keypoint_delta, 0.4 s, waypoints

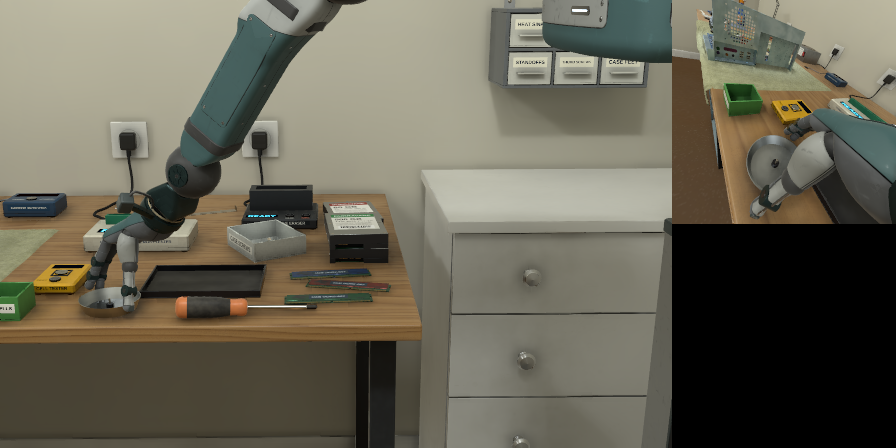R -335 418 1116, -26 94 -22, -65 0 76, 96, tips 15 -12 123, 21 106 124, 4 106 125. Camera 444, 0 27 96, 100 0 0

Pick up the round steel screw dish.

R501509500499500500499499500t500500500i500500500m500500499
